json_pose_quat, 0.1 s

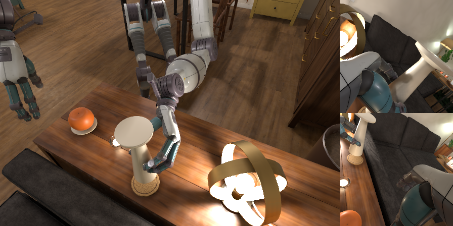R 659 -518 827, 0 0 -100, 100 0 0, 119, tips 21 -14 152, 30 130 154, 6 130 155. L 914 -243 752, 43 -82 -38, -89 -45 -3, 47, tips 21 -23 153, 30 -89 155, 6 -93 155. Camera 1207 -251 1248, -64 19 -74, 29 96 0
{"right": {"position": [0.659, -0.518, 0.827], "rotation": [0.000, 0.707, 0.707, 0.000], "gripper": 0.119, "thumb": [0.021, -0.014, 0.152], "index": [0.030, 0.130, 0.154], "middle": [0.006, 0.130, 0.155]}, "left": {"position": [0.914, -0.243, 0.752], "rotation": [0.283, 0.703, -0.439, 0.482], "gripper": 0.047, "thumb": [0.021, -0.023, 0.153], "index": [0.030, -0.089, 0.155], "middle": [0.006, -0.093, 0.155]}}

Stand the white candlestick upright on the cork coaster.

{"left": {"position": [0.923, -0.245, 0.742], "rotation": [0.290, 0.703, -0.416, 0.498], "gripper": 0.032, "thumb": [0.025, -0.054, 0.146], "index": [0.030, -0.069, 0.150], "middle": [0.006, -0.081, 0.151]}}
